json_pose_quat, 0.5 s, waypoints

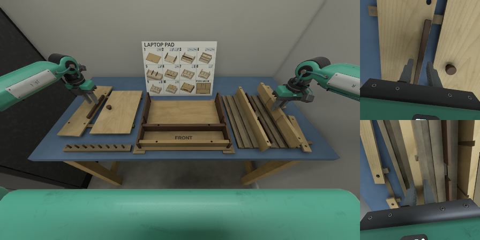R 548 -483 67, 0 0 -100, 2 100 0, 15. L 620 478 50, 0 0 -100, -7 -100 0, 29. Base. Head 0 52. Camera 131 -1 505, 62 0 -79, 0 -100 0
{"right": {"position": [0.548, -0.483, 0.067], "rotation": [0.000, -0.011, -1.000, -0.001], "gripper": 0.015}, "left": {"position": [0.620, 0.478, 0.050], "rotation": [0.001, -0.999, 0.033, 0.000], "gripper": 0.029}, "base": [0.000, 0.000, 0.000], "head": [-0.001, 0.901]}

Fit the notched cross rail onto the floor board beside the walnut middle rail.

{"right": {"position": [0.539, -0.388, 0.114], "rotation": [0.000, -0.164, -0.986, 0.004], "gripper": 0.000}, "left": {"position": [0.620, 0.479, 0.050], "rotation": [0.000, -0.999, 0.033, 0.000]}}
